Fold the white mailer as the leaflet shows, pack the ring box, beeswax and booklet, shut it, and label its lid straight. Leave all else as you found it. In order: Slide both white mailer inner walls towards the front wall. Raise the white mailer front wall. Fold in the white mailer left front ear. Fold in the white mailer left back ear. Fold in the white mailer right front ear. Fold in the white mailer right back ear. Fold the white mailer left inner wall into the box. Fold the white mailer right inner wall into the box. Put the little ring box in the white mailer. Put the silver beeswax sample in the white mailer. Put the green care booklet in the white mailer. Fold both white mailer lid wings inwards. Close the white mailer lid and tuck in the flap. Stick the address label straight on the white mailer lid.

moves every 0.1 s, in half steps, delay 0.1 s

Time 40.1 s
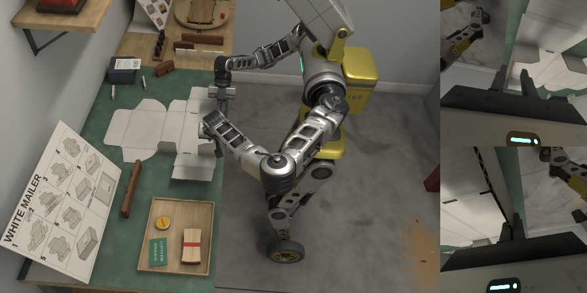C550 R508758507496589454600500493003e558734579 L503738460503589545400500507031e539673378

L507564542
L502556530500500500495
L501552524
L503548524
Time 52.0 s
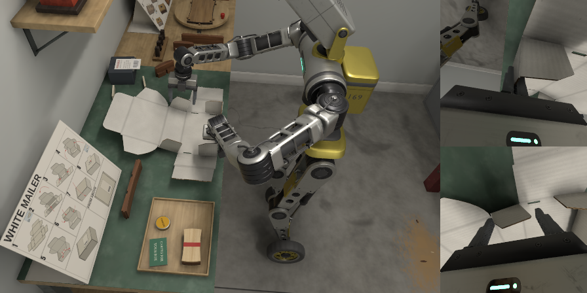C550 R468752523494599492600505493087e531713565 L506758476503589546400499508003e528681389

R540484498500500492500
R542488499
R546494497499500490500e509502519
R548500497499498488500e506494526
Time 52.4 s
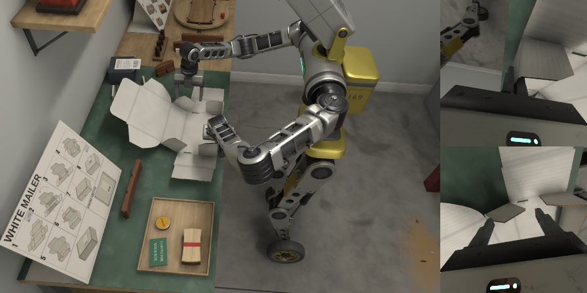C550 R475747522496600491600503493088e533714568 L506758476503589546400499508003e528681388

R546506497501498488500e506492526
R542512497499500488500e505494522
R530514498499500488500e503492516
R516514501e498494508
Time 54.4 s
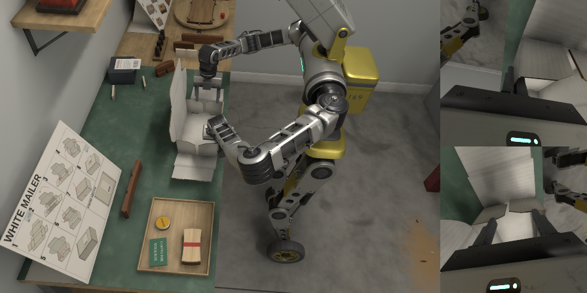C550 R494748520499600491600500491075e538715578 L506758476503589546400500508003e528681389

hold
hold
L498512498498496498517
hold
L498508500498498500500
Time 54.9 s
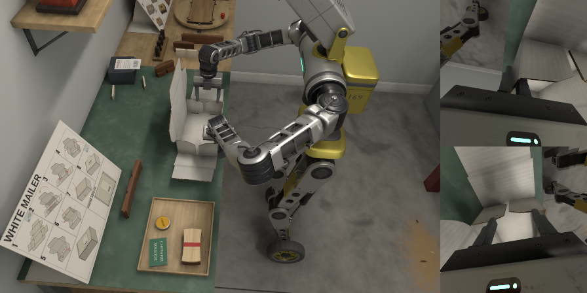C550 R494748520499600491600500491075e538715578 L506759475503589546400500507020e528681388

hold
L500480492500500500504
L499450478
L496426466500500500488
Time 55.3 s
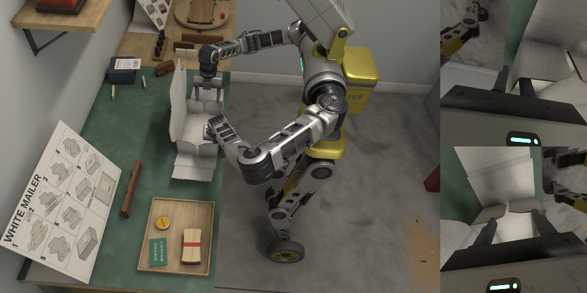C550 R494748520499600491600500491075e538715578 L506757474503589545400500507024e528681388

L498418462
L493436458500506502486
L483466451503520510500
L477488445505530514500
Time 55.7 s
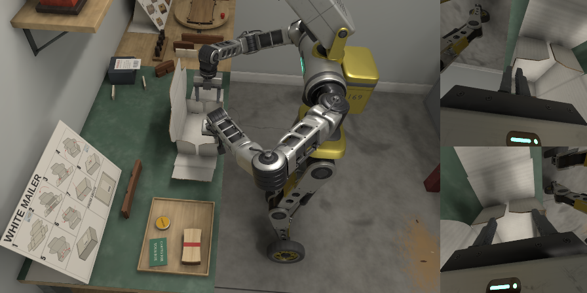C550 R494748520499600491600500491075e538715578 L505742466503589546401498510009e536675380

L476496443505532516500
L476494443503532516500
L476496441503532516500
L476496443505532516491e525500482
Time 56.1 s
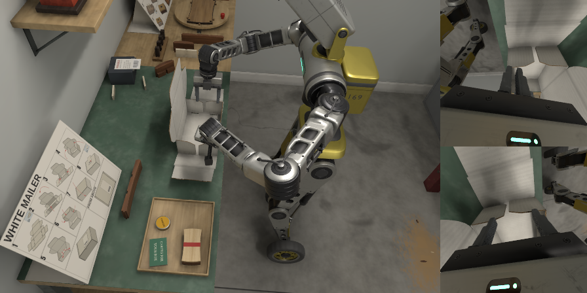C550 R494748520499600491600500491075e538715578 L500740454503588548407485533009e543676374

L476496443505532516500e521498485
L472500442505534518500
L468514438505532518500
L462524436505530520500
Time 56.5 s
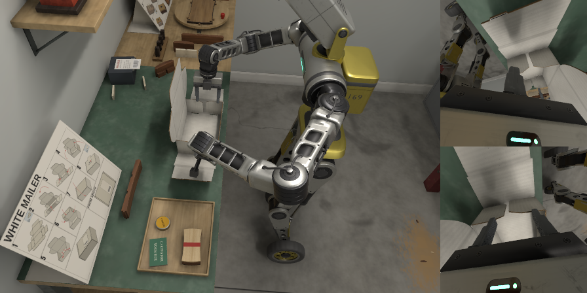C550 R494748520499600491600500491075e538715578 L494740441504586551420473553000e548676371

L460530434507530520500
L458532434507532520500
L458534434507532520500
L458534434507530520500
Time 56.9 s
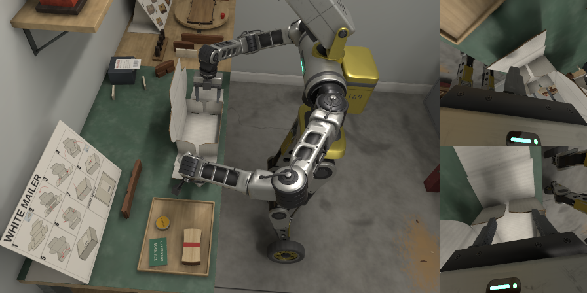C550 R494748520499600491600500491075e538715578 L486746427504584554438459567000e548680371

L460532436507530520500
L469530458505532520500
L486530495501532520500e479510515
L497528522501530520500
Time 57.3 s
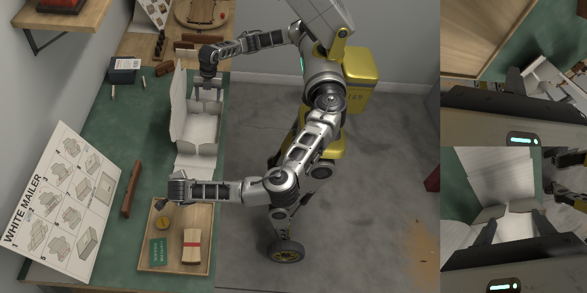C550 R494748520499600491600500491075e538715578 L479753416505582558461449577000e544685374

L502524530501528522500
L504524530501530522500
L502520528501530522500
L502500530501526518500
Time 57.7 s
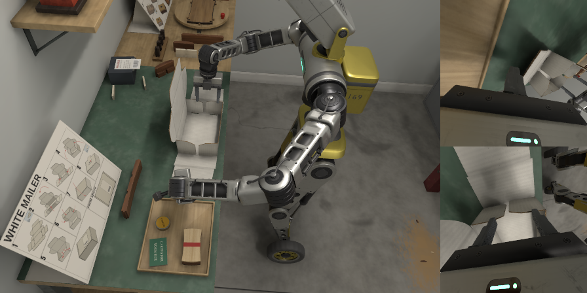C550 R494748520499600491600500491075e538715578 L479758422505582557488444582000e542687376

L502462536501520514500
L503438542501514510500
L503432546500510508500
L505436550500506504510e498472498
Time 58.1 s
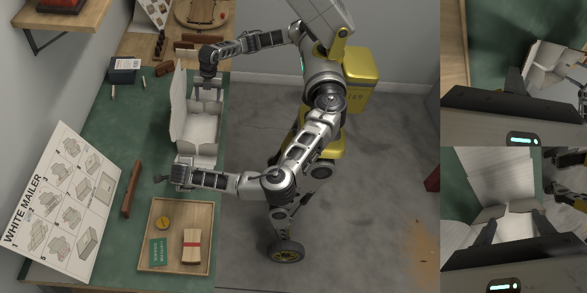C550 R494748520499600491600500491075e538715578 L480749430505582557505443582000e542685376

L505436552500504500508
L504446558502502500522
L504460566504500500500
L504476572506500500540
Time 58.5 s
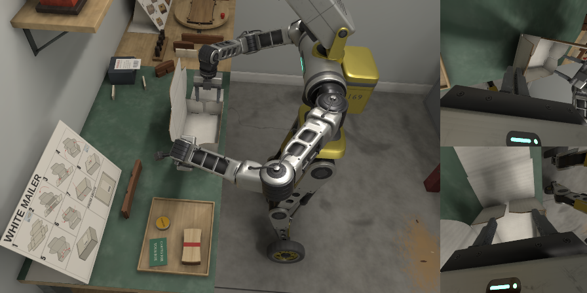C550 R494748520499600491600500491075e538715578 L481737442505582557508443582020e541680376

L507490580508500500522
L507510574514500497537
L506534562520500497500e487526515
L501546552516500505497e487524515
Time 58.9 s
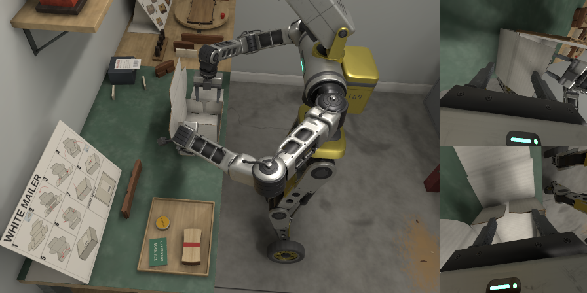C550 R494748520499600491600500491075e538715578 L482737458506577563507436577083e537682380

L499546550501500518500
L499538546485498523484
L500526534475496522500
L499518520469496520497
